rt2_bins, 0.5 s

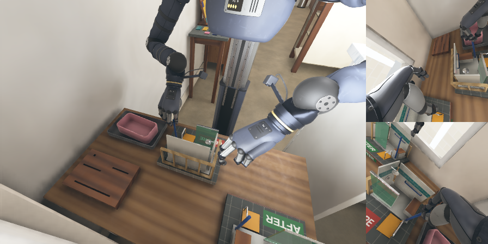R 401 -112 1001, 4 1 -100, 97 26 4, 0, tips 15 38 124, 21 46 124, 3 54 126, -13 47 122, -27 49 109. L 498 150 1089, -1 0 -100, -68 73 0, 75, tips 15 -2 124, 24 -92 125, 7 -91 126, -10 -41 66, -21 -39 59. Base. Camera 784 135 1487, -60 -33 -73, -47 88 -1

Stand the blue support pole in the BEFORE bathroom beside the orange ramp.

0 127 129 125 125 126 126 255 128 128 128 128 128 128 128 128 128 128 128 128 128 128 128 128 128 128 128 128 128 56 128 128 128 128 128 128 128 128 128 128 128 128 128 128 128 128 128 128
